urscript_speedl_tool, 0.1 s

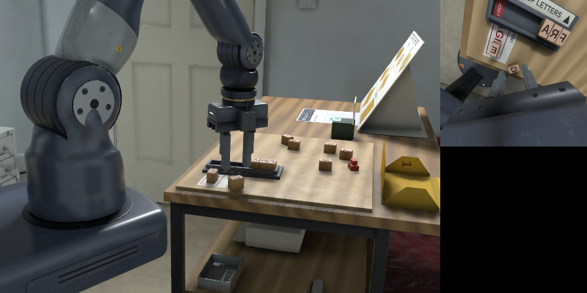R 38 340 1023, -1 100 3, 90 -1 43, 37. Base. Camera 405, 0 29 96, 100 -2 0

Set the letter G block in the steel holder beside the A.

speedl(in_tool([0.000, -0.003, 0.001, 0.03, -0.06, -0.15]), a=5)
rq_move(170)
set_base([0.000, 0.000, 0.00])
